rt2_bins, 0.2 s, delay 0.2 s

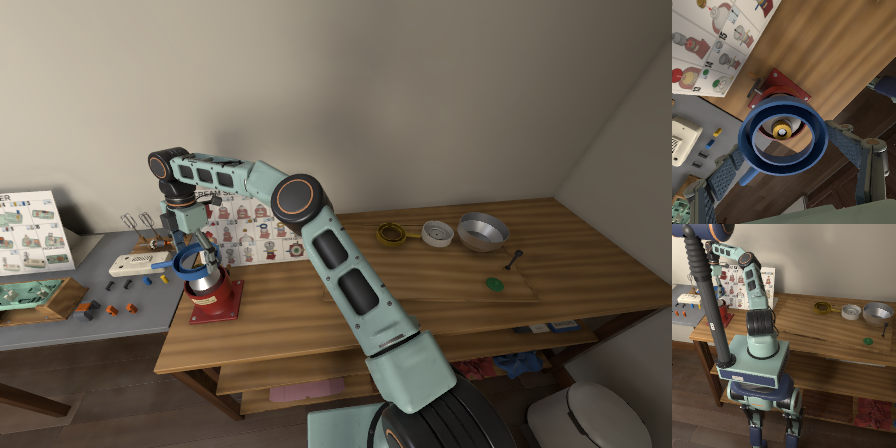R 489 474 220, -17 12 -98, -60 -80 1, 124. Base. Camera 3 127 761, 74 -8 -67, -11 -99 0

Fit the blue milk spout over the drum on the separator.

0 126 131 121 128 128 128 44 128 128 128
